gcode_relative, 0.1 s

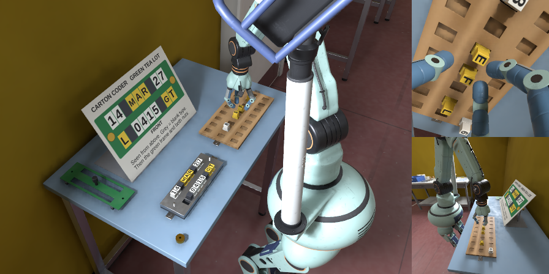R 362 -117 80, 0 2 -100, 98 21 0, 31, tips 0 -40 147, 14 8 147, -13 8 147. Base. Camera -329 809 1049, 48 -52 -71, -74 -68 0

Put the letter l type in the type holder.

G91 G1 X7.2 Y-22.6 Z-0.6 A-0.2 B-0.1 C0.0 S31.4
